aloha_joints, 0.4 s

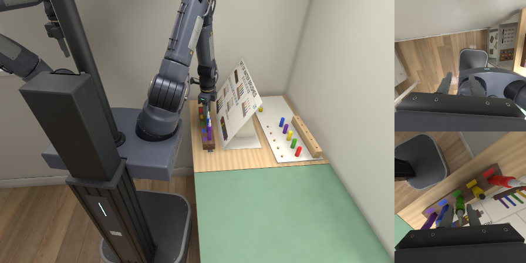R joints -3 35 -32 128 -4 13 -93, 321 -310 118, 0 0 -100, 96 -28 0, 31. L joints -17 -21 1 121 -18 86 20, 236 235 422, 0 0 -100, 0 -100 0, 40. Torso joints 590. Base. Camera -591 -410 806, 73 12 -67, 15 -99 -2
[-0.290, -0.371, 0.020, 2.118, -0.321, 1.510, 0.347, 0.37, -0.059, 0.612, -0.561, 2.238, -0.069, 0.226, -1.617, 0.28, 0.590, 0.000, 0.000, 0.000]

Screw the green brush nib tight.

[-0.290, -0.371, 0.020, 2.118, -0.321, 1.510, 0.348, 0.37, -0.006, 0.592, -0.497, 2.235, -0.241, 0.238, -1.814, 0.14, 0.590, 0.000, 0.000, 0.000]
